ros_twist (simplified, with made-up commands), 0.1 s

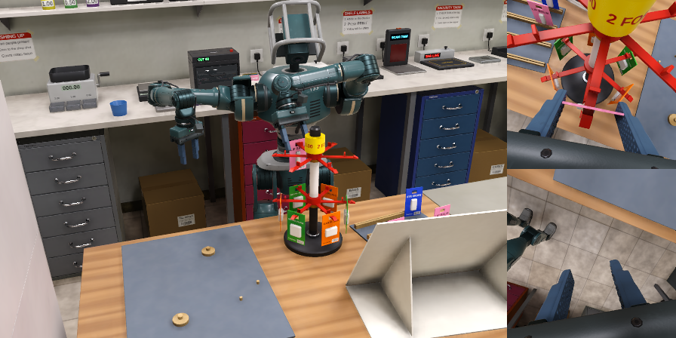R 379 -422 248, -1 1 -100, 70 -72 -1, 46. L 466 -62 304, 51 18 -84, 33 -94 0, 62. Base. Camera 1918 -321 907, -90 7 -42, 9 100 -3

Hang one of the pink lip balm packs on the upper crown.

right_twist: {linear: {x: 0.000, y: 0.000, z: 0.000}, angular: {x: 0.00, y: 0.00, z: 0.00}}
right_gripper: {position: 0.046}
left_twist: {linear: {x: 0.009, y: 0.011, z: -0.015}, angular: {x: 0.00, y: 0.00, z: -0.03}}
left_gripper: {position: 0.060}
cmd_vel: {linear: {x: 0.000, y: 0.000}, angular: {z: 0.00}}
